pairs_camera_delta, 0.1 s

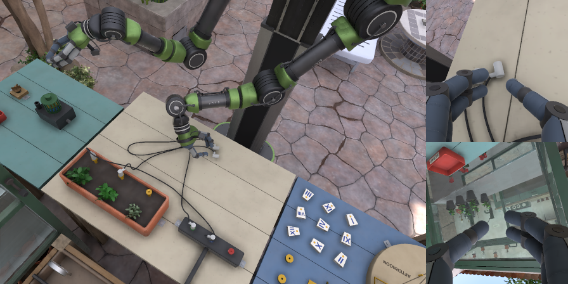R -520 -269 888, -76 64 -1, 56 66 -51, 20, tips 0 -19 145, 12 18 146, -12 18 146. L -25 28 1119, 61 43 67, -37 90 -23, 21, tips 0 20 146, 12 -19 146, -12 -19 146. Base. Camera 1006, 14 -54 -83

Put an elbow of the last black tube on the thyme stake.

R: position x=+0 y=+0 z=+0 thumb thumb_x=+0 thumb_y=-1 thumb_z=+0 index index_x=+0 index_y=+0 index_z=+0 middle middle_x=+0 middle_y=+0 middle_z=+0 | L: position x=+29 y=+12 z=+13 rotation rx=-0.1 ry=+0.4 rz=+0.4 grip=+1 thumb thumb_x=+0 thumb_y=+1 thumb_z=-1 index index_x=+0 index_y=+0 index_z=+0 middle middle_x=+0 middle_y=+0 middle_z=+0 | base forward=+0 left=+0 turn_left=+0.0
